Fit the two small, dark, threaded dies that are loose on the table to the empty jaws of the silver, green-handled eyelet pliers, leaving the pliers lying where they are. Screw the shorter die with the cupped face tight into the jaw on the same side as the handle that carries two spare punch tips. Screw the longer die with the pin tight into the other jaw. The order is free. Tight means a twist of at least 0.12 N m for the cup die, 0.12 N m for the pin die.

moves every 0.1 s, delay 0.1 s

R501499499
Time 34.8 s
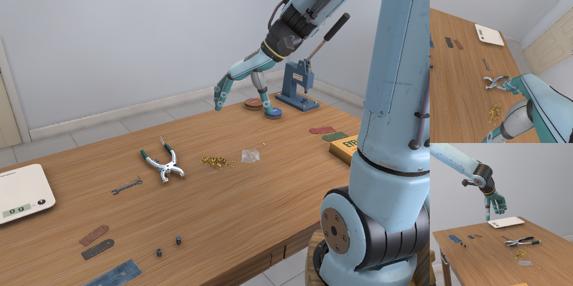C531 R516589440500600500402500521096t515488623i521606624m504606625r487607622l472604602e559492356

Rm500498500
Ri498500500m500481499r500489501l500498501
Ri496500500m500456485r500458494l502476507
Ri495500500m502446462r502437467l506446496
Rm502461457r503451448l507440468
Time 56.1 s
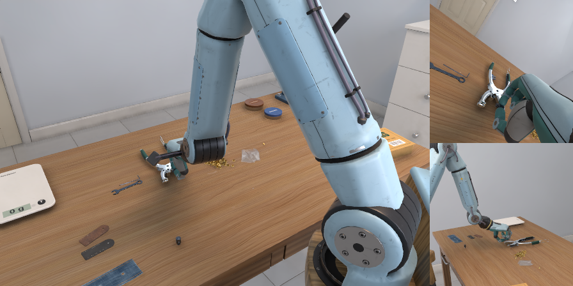C531 R473640447489596525461473588000t518535606i519556608m506545564r490543557l478541552e513508386

R493513502
R496513501
R498512500
R500510500
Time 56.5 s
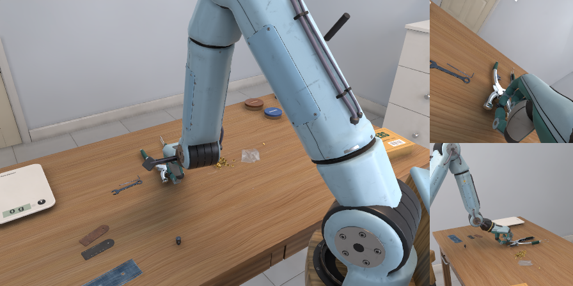C531 R470644448489596525461473588000t518535606i519556608m506545564r490543557l478541552e509512389

R500506499500501500500
hold
Rt500504499i501495497
hold
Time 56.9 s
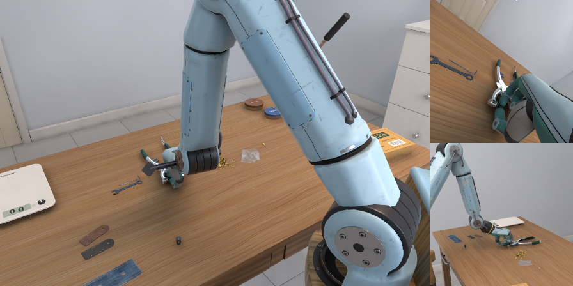C531 R470647448489596525461472588001t518534606i519556608m506545564r490543557l478541552e507514390

R500499499
R499499499
hold
R499499499
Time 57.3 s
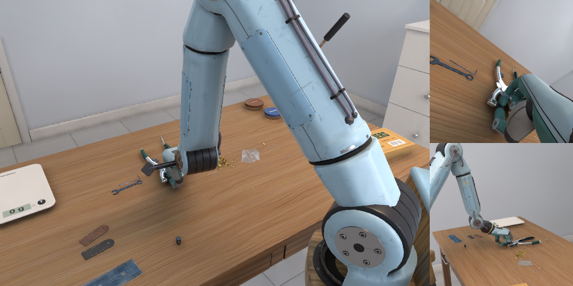C531 R470647448489596525461473588000t518535607i519555608m506545564r490543557l478541552e506514390

hold
hold
R500500499
hold
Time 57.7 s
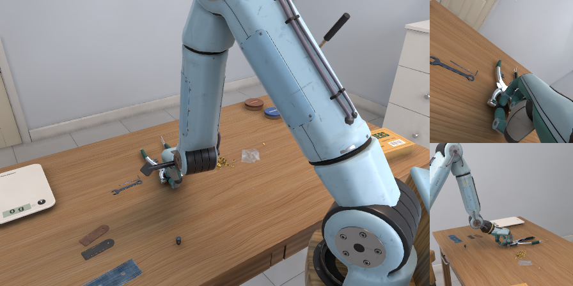C531 R469647447489596525461473588001t518534607i519555608m506545564r490543557l478541552e506514390

hold
hold
Rt500502499i500498499
Rt501500500i500499500
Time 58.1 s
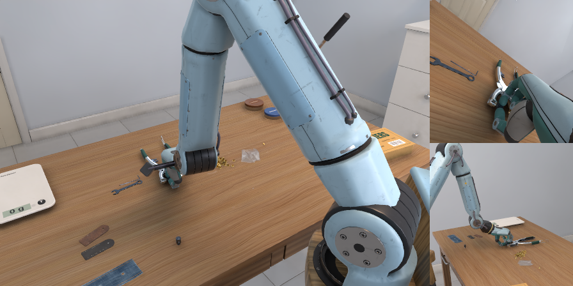C531 R469647447489596525461472588001t518534607i519555608m506545564r490543557l478541552e506514390

Rt500499500i500501500
hold
Rt500498500i500502500
Rt500498500
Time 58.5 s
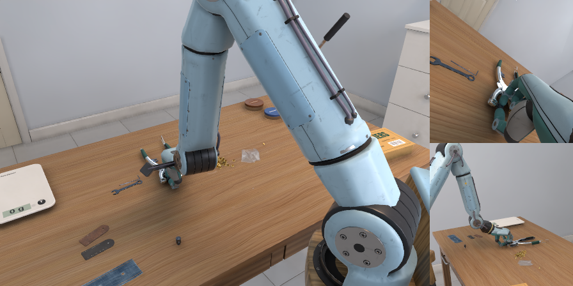C531 R469647447489596525461472588002t518534607i519557608m506545564r490543557l478541552e506514390

Rt500495501i500506500m500500501
Rt500497500i499508500m500499505r500498503l500499504
Rt499497500i498507500m500500506r500498504l500499503
Ri499503500m500500506r500499503
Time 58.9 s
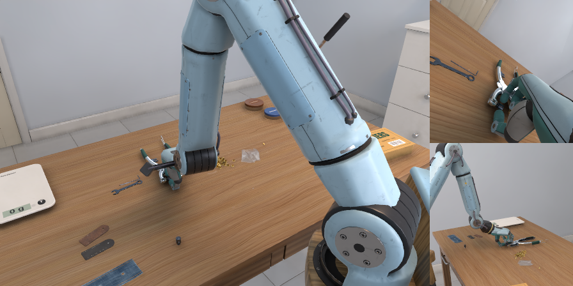C531 R469647447489596525461473588008t518531606i519563607m506544568r490541559l478540554e506514390

R501497500m500500505r500498503l501498503
R501494500i500499500r500498503
R501491500t499495500i499501500r500499503l501499503
R501487499t500498500m500500501
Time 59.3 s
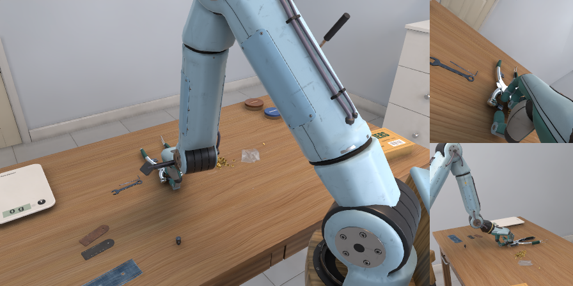C531 R469646447489596525461473588010t517529606i518565607m506544573r490539563l479538557e507513390

R500488499i500501500r500501502
Rt500501500l500501501
R500495499
Rr500500501
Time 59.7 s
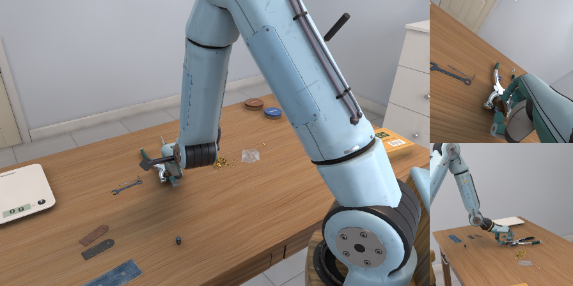C531 R469643447489596525461473588012t517527606i517566608m506544574r490540565l479539559e509511388

Rr500500501
hold
R501499500t500498500i500502500
R502499502497500499500t499495500i499506500
R503498504492500497500t499494501i499506500
R505496508487500495500t499496500
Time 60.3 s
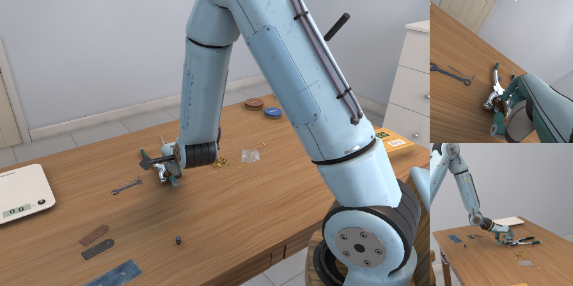C531 R469643447489596525461473588015t517526606i517568608m506544574r490540566l478539559e509511388

R508495510483500493500t500498500
R509494512481500492500
R509494512479500491500
R508495512479500491500
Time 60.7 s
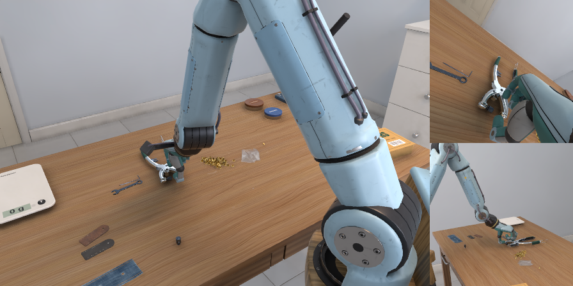C531 R471642450496600509460490591021t516522606i517572608m506544574r490540566l478539559e513508387

R507495511479499491500
R507496510482499492500
R506496507485500494500
R504496504491500496500
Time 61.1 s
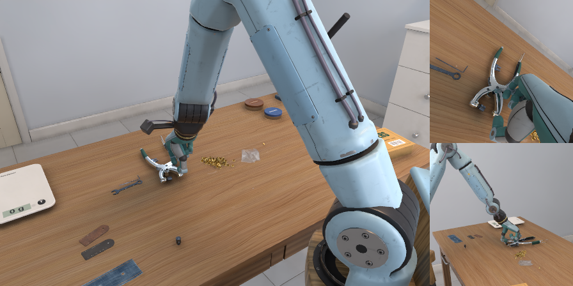C531 R474641453506599486460515590021t516521606i517572608m506544574r490540566l478539559e511509386

hold
hold
R501499500
hold
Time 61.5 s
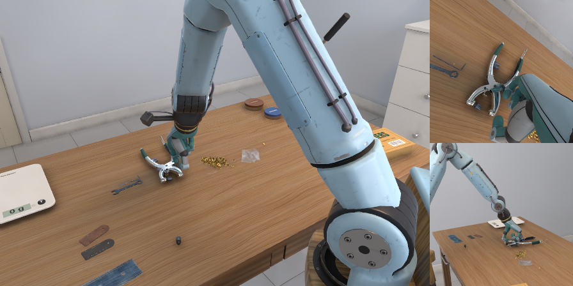C531 R475640454510597478461524589021t516521606i517572608m506544574r490540566l478539559e508511385

hold
R498499499503500502500
R495499498507501503500
R492499497512501505500
R490500497516501506500
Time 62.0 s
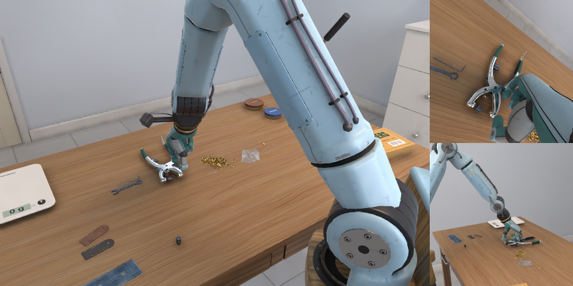C531 R474641454508598482461520590021t516521606i517572608m506544574r490540566l478539559e509510385

R489499497518501507500
R488499497518501508500e512498510
R488499496518501508500e508500511
R488499496518501508500
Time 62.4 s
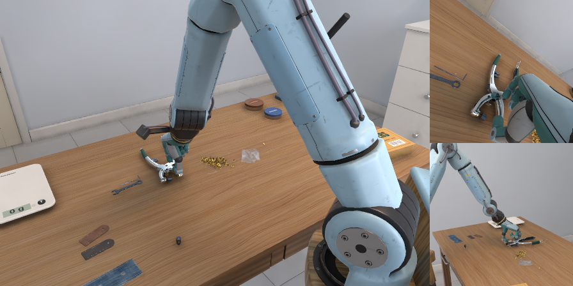C531 R470641454500600501461499592021t516521606i517572608m506544574r490540566l478539559e511509386

R489500497516501507500
R490500497514501506500
R494502498509501504500
R497504498
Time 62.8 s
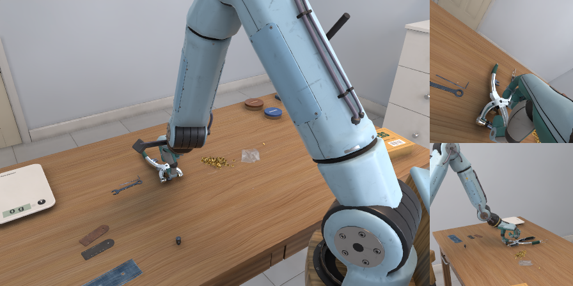C531 R466641454493598518463481591021t516521606i517572608m506544574r490540566l478539559e511510389

R500507499
R500509499
R500509499
R500508500
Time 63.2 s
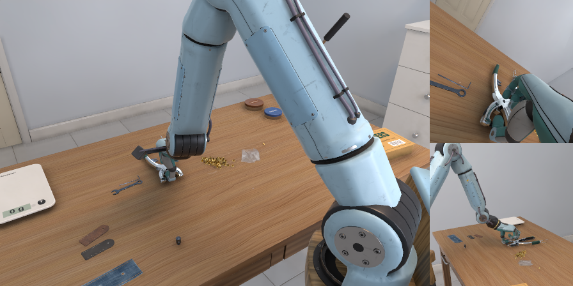C531 R465644454492597521464478590021t516522606i517572608m506544574r490540566l478539559e509512390

R500505502
R499504504
R498504506t501498502
R498504506t501497502
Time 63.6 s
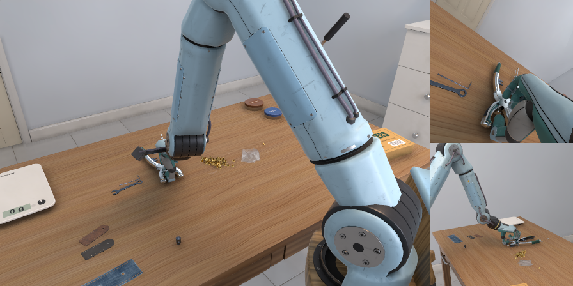C531 R465644455492598520464478591020t516523605i517572608m506544574r490540566l478539559e508513391

R498504506
R498504506t501497502
R499502504t501498502
R500500502
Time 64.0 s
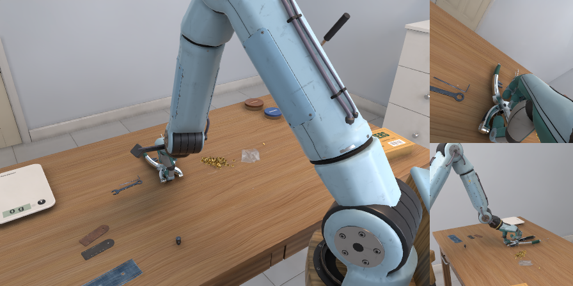C531 R464644457492598519463479591022t516521606i517572608m506544574r490540566l478539559e508514391

R501497499
R502493498
R503492495t501500501
R504492493
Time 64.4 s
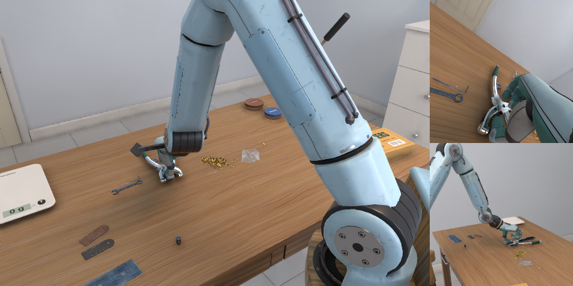C531 R464643457492598520463479591023t517520607i517572608m506544574r490540566l478539559e508513391

R504496491t500501499
R503499491
R502504494
R501507497
